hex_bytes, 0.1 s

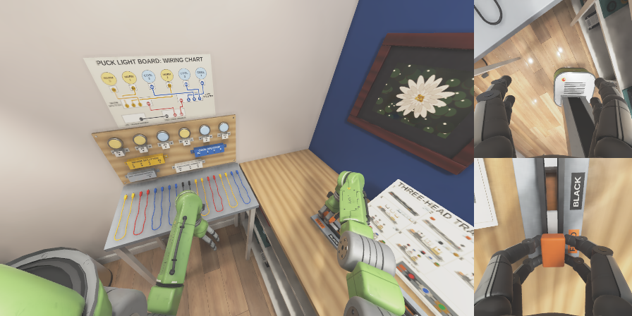R 456 717 437, 0 100 -1, -93 0 -36, 29, tips 19 -22 145, 18 23 146, -18 23 146, -18 -22 145. L -160 691 316, 0 100 0, 98 0 -22, 126, tips 18 74 147, 18 -74 147, -18 -74 147, -18 74 147. Base. Camera 769, 0 62 79, 100 0 0

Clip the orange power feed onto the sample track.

8028027E3800800800E39800800800800800800800800800800800800800800800800800800000800800800800800800800800800800800800800800800
